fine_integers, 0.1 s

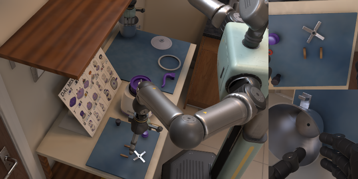R 621 -629 159, 6 -32 -95, -19 93 -32, 21, tips 0 -21 145, 23 18 147, 0 18 147, -23 18 147. L 450 248 165, 0 0 -100, 31 95 0, 126, tips 0 76 145, 23 -74 147, 0 -74 146, -23 -74 147. Base. Camera 427 989 1291, 5 -67 -74, -99 -13 5
62109,-62852,15893,-3076,30531,-5091,2067,0,-2051,14453,2303,1793,14650,0,1786,14678,-2303,1758,14654,44957,24800,16456,-4892,-31023,53,12610,0,7602,14487,2303,-7405,14668,0,-7411,14638,-2303,-7420,14666,0,0,0

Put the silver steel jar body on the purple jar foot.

61742,-62871,12869,-3015,30587,-5155,1249,0,-1651,14453,2303,1289,14651,0,1285,14678,-2303,1255,14656,44948,24787,16475,-4889,-31022,51,12610,0,7606,14488,2303,-7448,14696,0,-7349,14644,-2303,-7413,14683,1,3,-1
